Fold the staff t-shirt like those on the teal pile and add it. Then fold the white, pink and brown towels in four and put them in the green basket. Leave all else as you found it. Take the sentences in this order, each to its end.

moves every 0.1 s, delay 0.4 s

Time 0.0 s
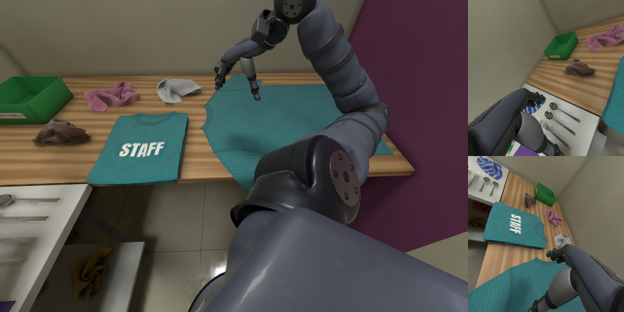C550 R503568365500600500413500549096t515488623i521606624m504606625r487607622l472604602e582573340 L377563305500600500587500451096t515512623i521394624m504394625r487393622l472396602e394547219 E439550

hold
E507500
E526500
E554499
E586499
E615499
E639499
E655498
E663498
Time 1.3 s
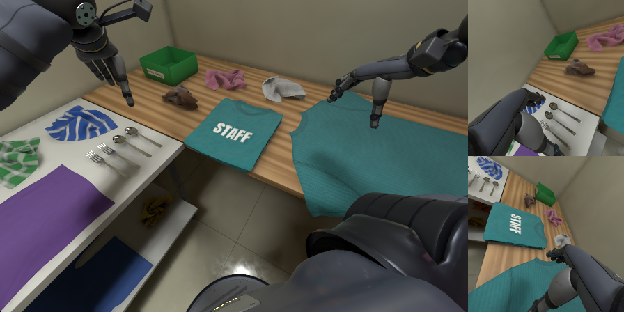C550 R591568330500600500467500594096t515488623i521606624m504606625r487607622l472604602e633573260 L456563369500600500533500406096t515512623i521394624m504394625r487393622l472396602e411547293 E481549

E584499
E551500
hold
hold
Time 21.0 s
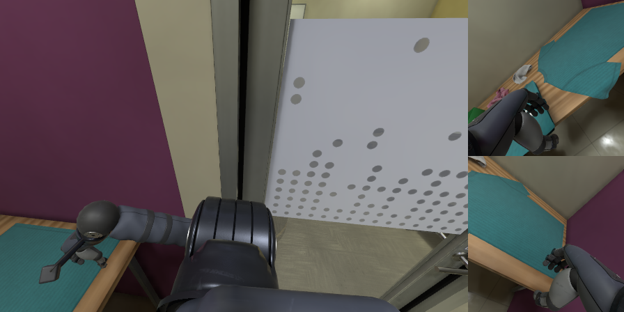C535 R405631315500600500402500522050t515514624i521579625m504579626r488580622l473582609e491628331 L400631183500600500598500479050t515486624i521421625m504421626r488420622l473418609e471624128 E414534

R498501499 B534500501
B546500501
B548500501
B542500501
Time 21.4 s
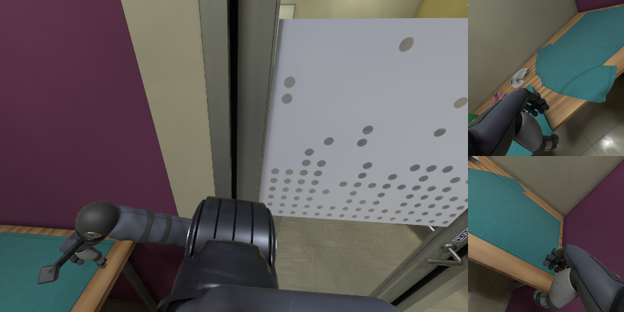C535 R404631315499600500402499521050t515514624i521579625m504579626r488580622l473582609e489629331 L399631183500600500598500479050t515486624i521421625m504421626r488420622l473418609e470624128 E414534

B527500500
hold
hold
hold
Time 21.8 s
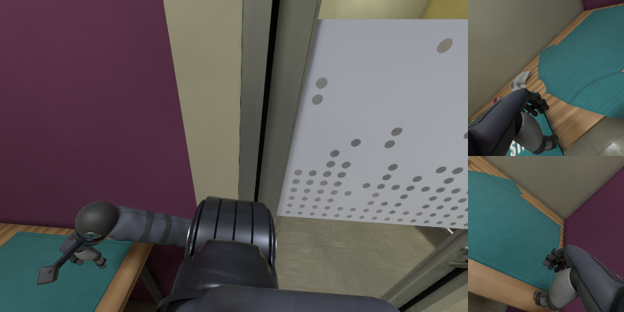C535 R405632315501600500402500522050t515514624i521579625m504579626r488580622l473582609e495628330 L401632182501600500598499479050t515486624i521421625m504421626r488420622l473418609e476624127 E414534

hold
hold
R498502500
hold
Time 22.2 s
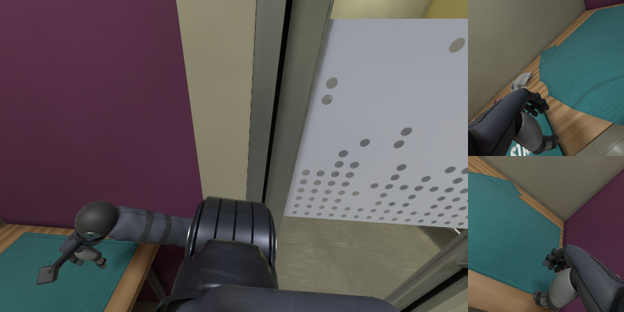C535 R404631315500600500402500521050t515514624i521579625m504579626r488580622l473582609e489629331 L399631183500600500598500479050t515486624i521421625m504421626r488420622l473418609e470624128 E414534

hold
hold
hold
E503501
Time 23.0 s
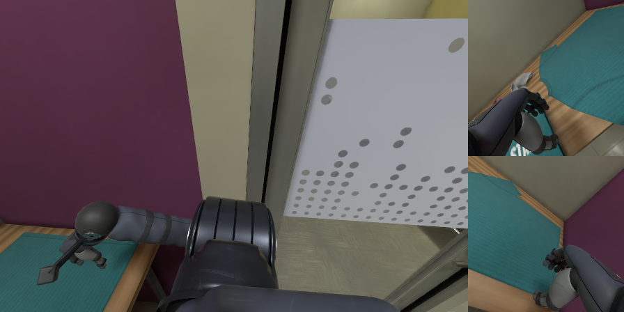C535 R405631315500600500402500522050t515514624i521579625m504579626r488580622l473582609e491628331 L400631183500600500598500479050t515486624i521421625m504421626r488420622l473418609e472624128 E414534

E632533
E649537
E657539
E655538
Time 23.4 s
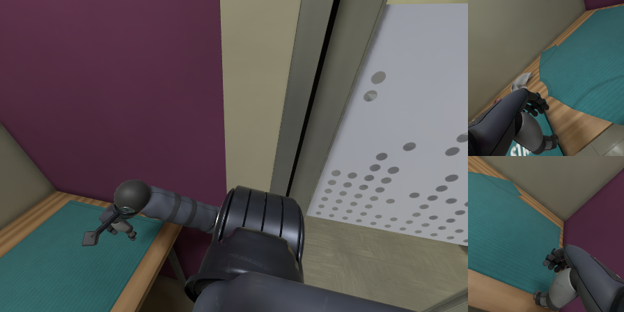C538 R431630338500600500412500547050t515514624i521579625m504579626r488580622l473582609e518627330 L391630212500600500589500454050t515486624i521421625m504421626r488420622l473418609e445623140 E430538

E643535
E622530
E594523
E560515
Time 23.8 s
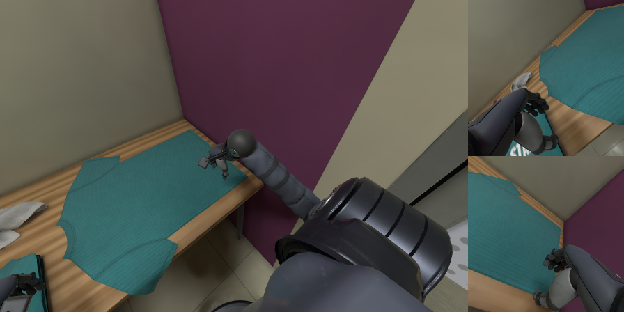C547 R499627360500600500451500587050t515514624i521579625m504579626r488580622l473582609e569625307 L398627275500600500550500413050t515486624i521421625m504421626r488420622l473418609e405620185 E462546

hold
hold
hold
hold
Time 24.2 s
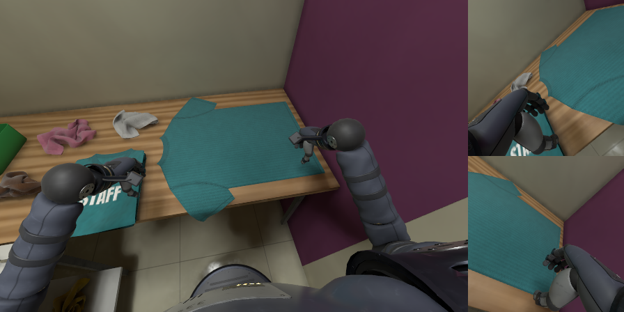C554 R566625344500600500503500600050t515514624i521579625m504579626r488580622l473582609e598622263 L435625324500600500498500400050t515486624i521421625m504421626r488420622l473418609e395618243 E493554

hold
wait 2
Re493504500
Re483509501
Re477512501
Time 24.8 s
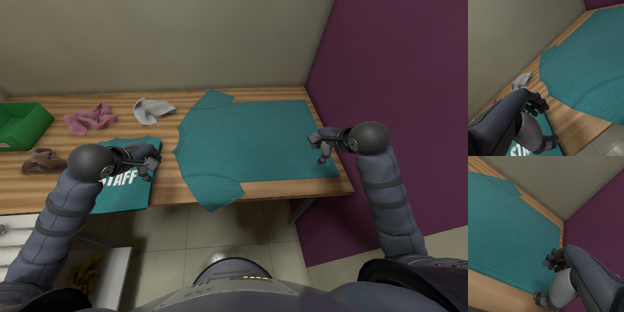C555 R570625342500600500507500600050t515514624i521579625m504579626r488580622l473582609e599622259 L439625327500600500494500400050t515486624i521421625m504421626r488420622l473418609e395618247 E495554

hold
hold
Re497501501
hold
hold
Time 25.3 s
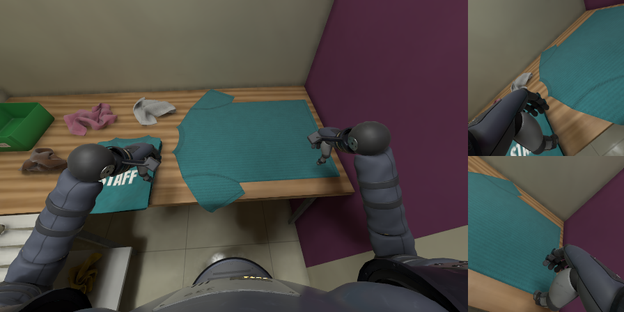C555 R570625342500600500507500600050t515514624i521579625m504579626r488580622l473582609e592626259 L439625327500600500494500400050t515486624i521421625m504421626r488420622l473418609e395618247 E495554

R506504502t500503500i500498500m500497499r500497500l500498500 L509503500t500497500i500502500m500503500r500503500l500502500
R513508504500499500500t500505500i500495500m500495499r500495500l500495500 L519506500500499500500t500495500i500505500m500505500r500505500l500505500
R518512506t500501500i500499500m500499500r500495500 L526509500t500499500i500501500m500501500
R521514507500499500500t501510499i500495500m500498500 L530512501500499500500t501490499i500505500m500503499
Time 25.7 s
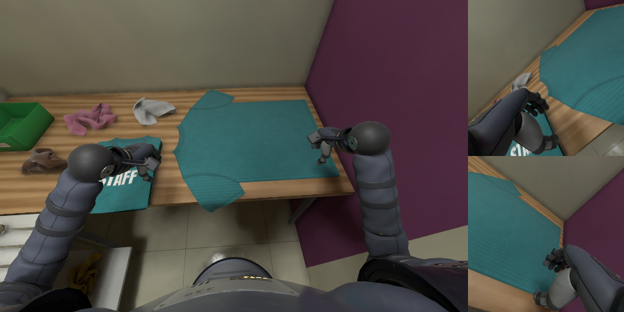C555 R570625342500600500507500600050t515514624i521579625m504579626r488580622l473582609e591626259 L439625327500600500494500400050t515486624i521421625m504421626r488420622l473418609e395618247 E495554

R522517507500498500500t500502500i500498500 L531516501500498500500t500498500i500502500m500501500
R523520507t501510499i500494500m500497500 L532519500500498500500t500490498i500506499m500504499
R522523507500499500500t499498500i500501500m500499500 L532522500500498500500t499503500i500499500m500501500
R522525507501498500500i500501500 L532525500500498500500i500499500
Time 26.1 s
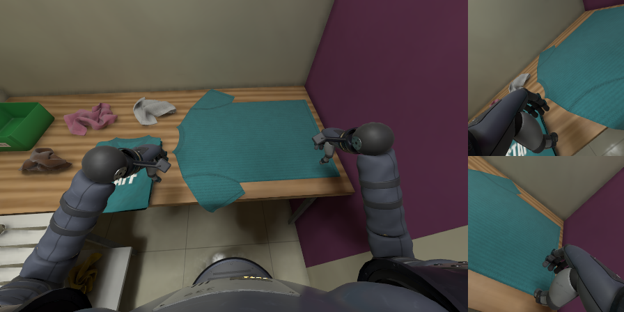C555 R576628344500600500506500600044t515517624i521576625m504576625r488576622l473577609e594625256 L447628327500600500495500400044t515483624i521424625m504424626r488424622l473423609e402622251 E495554

R521527507501498500500t499495501 L529527500500498500500t500505501
R519528507500498500500 L526528499501498500500
R515527506 L522528499501498500500m500499500
R513527504500499500500 L519528499500498499500
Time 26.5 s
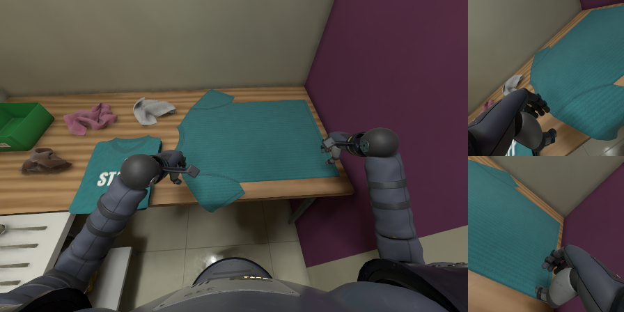C555 R586637347500600500503500600036t515523624i521573625m504574625r488575622l473577609e596625252 L461636327500600500498500400035t515477624i521427625m504427625r488425622l473423609e412627252 E495554

R511526503 L515528499500498499500
R509525503 L511527499
R506522503 L508524500500499500500
R504518502 L506520499500499500500
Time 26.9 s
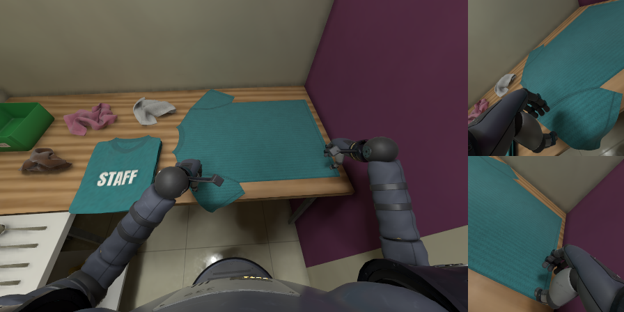C555 R593649350500600499501501600040t515519624i521574625m504574625r488575622l473577609e597624250 L471648327500600500501500400040t515481624i521426625m504426625r488425622l473423609e419630248 E495554

R502511501 L503512499
hold
hold
hold
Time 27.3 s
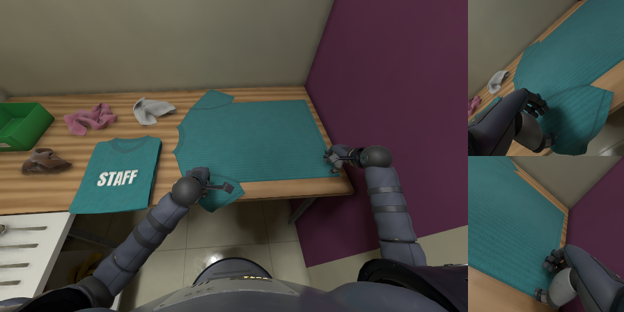C555 R597659351500600500500500600040t515519624i521574625m504574625r488575622l473577609e596625249 L476659326500600500503500400040t515481624i521426625m504425625r488425622l473423609e423632245 E495554

hold
R500501500
R500504500 L500504500
R500507501 L500507500
R499508502 L500508500
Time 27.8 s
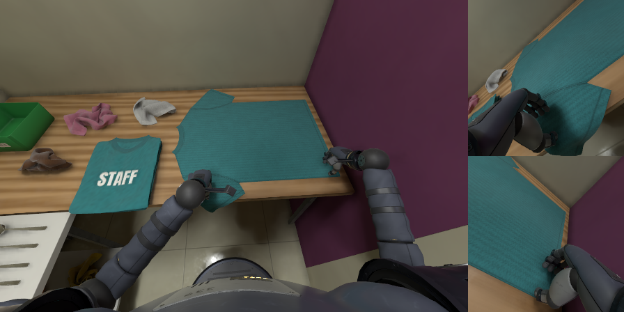C555 R597660351500600500500500600040t515519624i521574625m504574625r488575622l473577609e596625249 L477660326500600500503500400040t515481624i521426625m504425625r488425622l473423609e423632245 E495554

R499508502 L500508500
R500506501
R500504500
R500504500
L500502500
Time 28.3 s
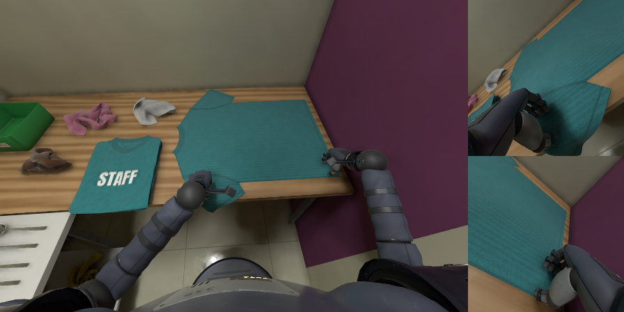C555 R597663352500600500500500600040t515519624i521574625m504574625r488575622l473577609e595626249 L477663326500600500503500400040t515481624i521426625m504425625r488425622l473423609e423632244 E495554

R500504500500500500500 L500503501
Rm500500501 L500504501
Ri500501501m500501501 L500503501
Rt501501500 L500503500
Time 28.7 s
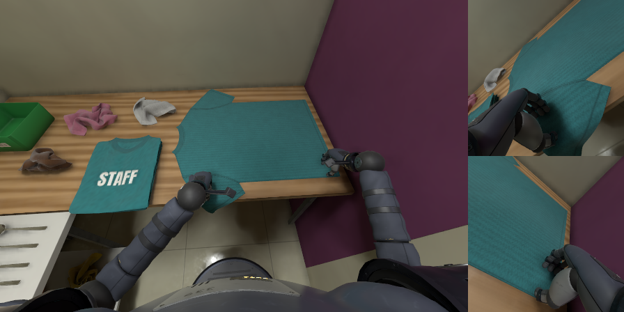C555 R597664352500600500500500600040t515519624i521574625m504574625r488575622l473577609e595626249 L477664326500600500503500400040t515481624i521426625m504425625r488425622l473423609e423632244 E495554

Lm500500501
Ri500502500 Li500499501
hold
Rt500501500
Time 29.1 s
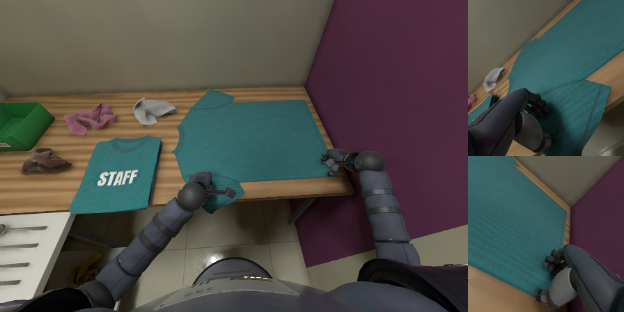C555 R597664352500600501500499600040t515519624i521574625m504574625r488575622l473577609e595626249 L477664327500600500503500400040t515481624i521426626m504426625r488425622l473423609e423632244 E495554

Rt500502500i500500501m500500501r500499500 Lt500499500i500501500m500501500r500501500
Rt500506500i500496500m500495500r500495500l500495500 L500504501t500495500i500506500m500505500r500505500l500505500
R500505501i500495500
R500505502t500505500i500493500m500494500r500495500l500495500 L500504501t500495500i500506500m500505500r500505500l500505500
Rt500505500i500494500m500495500r500495500l500495500 L500504501t500496500i500507500m500505500r500505500l500505500
R500504501i500494500m500495500r500495500l500495500 Lt500496500i500507500m500505500r500505500l500505500
R500505501t500505500i500493500m500494500r500495500l500495500 L500504500t500496500i500507500m500505500r500505500l500505500
R500505502t500505500i500493500m500495500r500495500l500495500 L500504500t500495500i500508499m500505500r500505500l500505500
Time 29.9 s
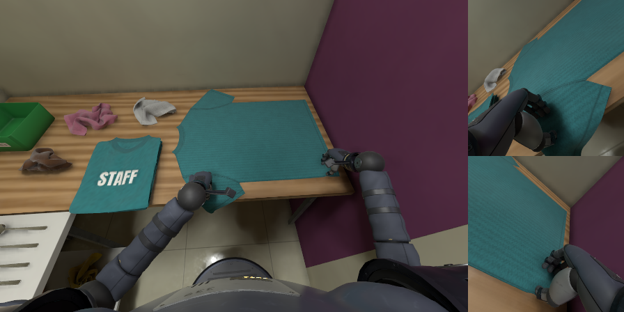C555 R597664353500600501500499600032t515523625i521570626m504570625r488571622l472573609e595626249 L477664327500600501503501400032t515477624i521430626m504430625r488429622l472427609e423632244 E495554

Rt500505500i500493500m500495500r500495500l500495500 L500504501t500495500i500508499m500505500r500505500l500505500
R500505501t500505500i500493500m500494500r500495500l500495500 Lt500495500i500507499m500505500r500505500l500505500
R500505501t500505500i500492499m500494500r500494500l500495500 L500504501t500495500i500506500m500505500r500505500l500505500
R500505501t499505500i500492499m500494500r500494500l500495500 Lt500495500i500506500m500505500r500505500l500505500
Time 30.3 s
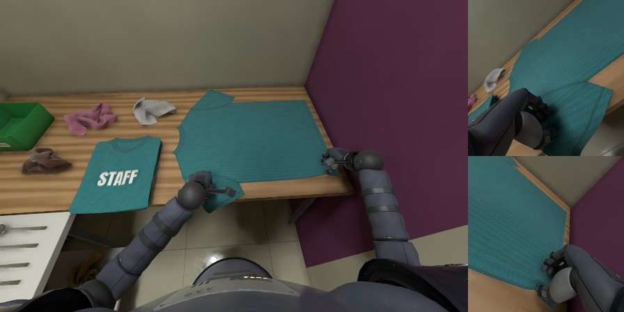C555 R597664353500600501500499600022t515528625i521565626m504565625r488565622l472568609e595626250 L477664327500600501503501400024t515474624i521436626m504435625r488434622l472432609e423632244 E495554

R500505501t499506500i500492499m500494500r500494500l500495500 L500504501t500495500i500506500m500505500r500505500l500505500
Rt500507499i500493499m500494499r500494500l500495500 Lt500494500i500507499m500505500r500505500l500505500
R500505501t500508499i500493498m500494499r500494500l500495500 L500505500t500494500i500507499m500505500r500505500l500506500
Rt500503499i500494498m500494499r500494500l500494500 L500505500t500494500m500505500r500505500l501506500
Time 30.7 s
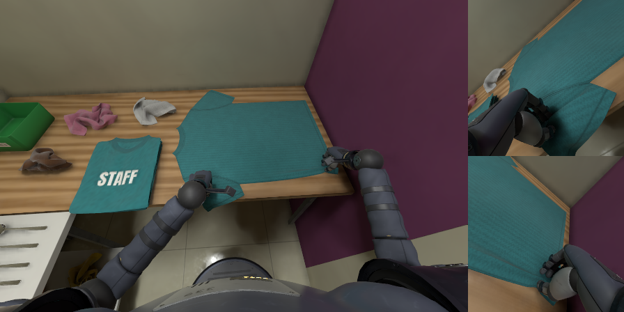C555 R597664354500600501500499600010t516533625i521558626m504559626r488559622l472561609e595626251 L477664328500600501503501400012t515469625i521443626m504441625r488440622l472439609e423632245 E495554

R500504501t500503499m500495500l501494500 Lt500493500i500504499m500505500r500506500l501506500
Rt500506498i499498499m500499499 L500504501t500497499i500502500m500506500
Rt502522492i498491496m500496497 Lt501486495i499507497m500503498
Rt504537484i498484493m501493495 Lt503471488i498515494m500507496
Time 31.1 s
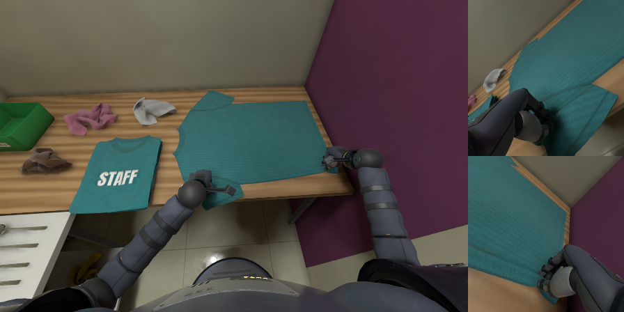C555 R597664355500600501500499600001t515535626i521551626m504552626r488551622l472554609e595626252 L477664329500600501503501400001t515464625i521449626m504447626r488447622l472446609e423632246 E495554

R500505500t506544477i498478489m501489494 Lt506457478i497521489m501510494
L499504500t507455475i498523488m501510494r500501500
Rt506542476
Rt506543476i498476488m501487493
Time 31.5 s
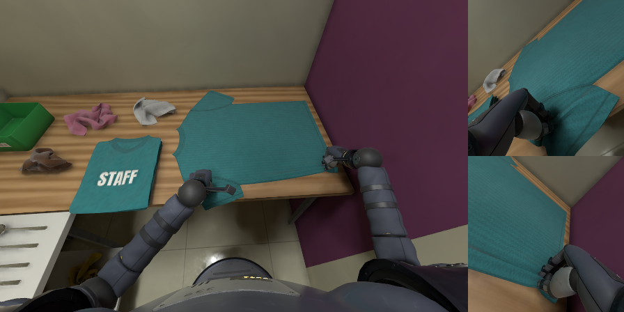C555 R597664355500600500500500600000t515536625i521551625m504552625r488548622l473549609e595626252 L477664329500600500503500400000t514464626i521452625m504451625r488452622l473451609e423632246 E495554

Lt507457476
hold
R500504500 L500503500
R500502500 L500499501
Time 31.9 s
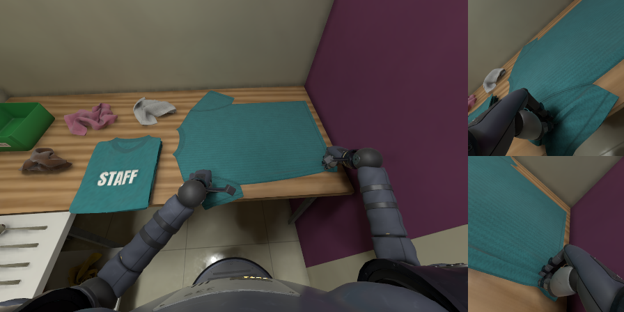C555 R597664355500600501500499600000t515537625i521551626m504552626r488548622l473549609e595626252 L477664329500600500503500400000t514461625i521451625m504450625r488453622l473451609e423632246 E495554

R500500501 L500494502
R499497502 L499488504
R499493503 L499483506
R500490505 L499480510
R500489507 L500478513
R499490508 L499478517
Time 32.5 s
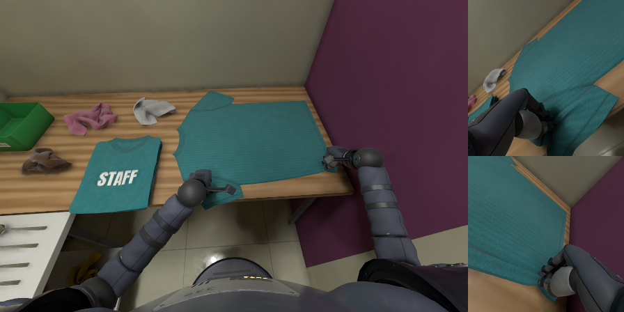C555 R597664355500600500500500600000t515537625i521551626m503552626r488548622l473549609e595625252 L477663329500600500503500400000t514461625i521450625m504450625r488453622l473451609e423632246 E495554

R499491508 L498480518
R500492508 L498483516
R500494507 L499487513
R500496504 L499493508
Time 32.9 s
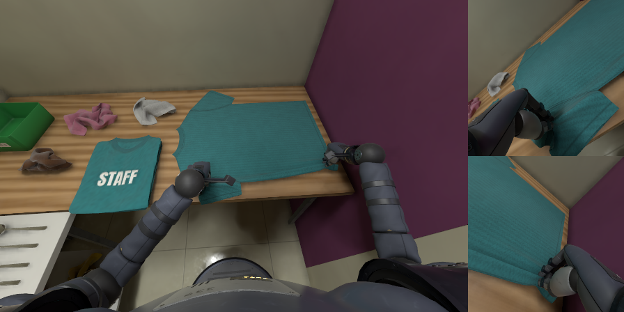C555 R597659357500600500500500600000t515537625i521551626m503552626r488547622l473549609e596625255 L476653333500600500503500400000t514461625i521450625m504450625r488453622l473451609e425631253 E495554

hold
L500500500
hold
hold
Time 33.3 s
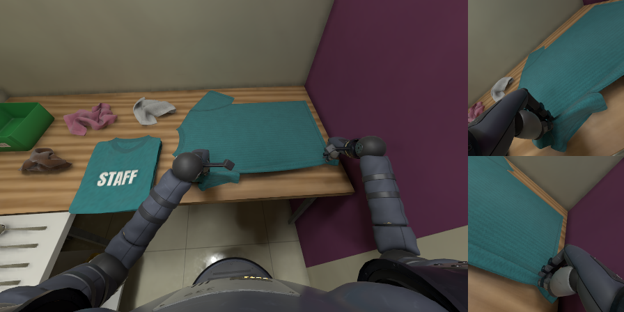C555 R597656360500600500500500600000t515537625i521551626m503552626r488547622l473549609e596624258 L476647340500600500503500400000t514461625i521450625m504450625r488453622l473451609e427629260 E495554

hold
hold
R500498502499500500500 L500497504
R499495504498500500500 L499493508499500500500
